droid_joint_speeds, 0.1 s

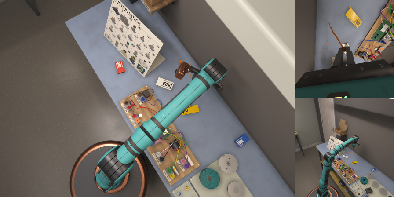R joints 13 15 72 7 96 -113, 781 -139 256, -2 13 -99, -98 -18 -1, 11. Base. Camera 387 -119 1268, 19 14 -97, 56 -83 -1

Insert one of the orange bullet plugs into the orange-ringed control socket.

[-0.43, -0.53, 0.59, -0.73, -0.46, -0.25, 1.00, 0.000, 0.000, 0.00]
